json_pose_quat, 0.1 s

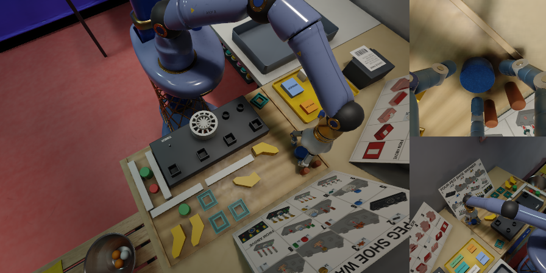R 614 212 38, 0 0 -100, 98 18 0, 60, tips 0 -38 147, 33 19 147, -33 18 147. Base. Camera 670 -166 726, -37 14 -92, 48 87 -6
{"arm": {"position": [0.614, 0.212, 0.038], "rotation": [0.002, 0.641, 0.768, 0.000], "gripper": 0.060, "thumb": [0.000, -0.038, 0.147], "index": [0.033, 0.019, 0.147], "middle": [-0.033, 0.018, 0.147]}, "base": [0.000, 0.000, 0.000]}

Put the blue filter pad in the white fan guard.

{"arm": {"position": [0.614, 0.212, 0.034], "rotation": [0.002, 0.641, 0.768, 0.001], "middle": [-0.033, 0.019, 0.147]}}
